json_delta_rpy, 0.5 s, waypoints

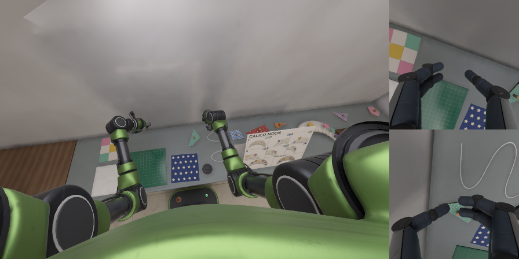R 570 -166 125, 5 -1 -100, -95 -31 -5, 14, tips 0 -16 129, 12 15 130, -12 15 130. L 568 265 193, 33 9 -94, 26 -97 0, 40, tips 0 29 146, 12 -28 147, -12 -28 147. Base. Head -8 62. Camera 97 -9 987, 46 -7 -88, -14 -99 0

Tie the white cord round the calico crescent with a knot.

{"right": {"position": {"x": 5.5, "y": -92.9, "z": -65.4}, "rotation": {"roll": 0.5, "pitch": 2.8, "yaw": -7.3}, "thumb": {"thumb_x": 0.0, "thumb_y": -0.5, "thumb_z": -0.1}, "index": {"index_x": 0.0, "index_y": 0.8, "index_z": 0.6}, "middle": {"middle_x": 0.0, "middle_y": 0.8, "middle_z": 0.6}}, "left": {"position": {"x": 0.4, "y": -0.1, "z": -0.2}, "thumb": {"thumb_x": 0.0, "thumb_y": -0.4, "thumb_z": 0.0}, "index": {"index_x": 0.0, "index_y": 0.5, "index_z": -0.5}, "middle": {"middle_x": 0.0, "middle_y": -0.2, "middle_z": 0.0}}, "base": {"forward": 0.1, "left": 0.2, "turn_left": 0.0}}
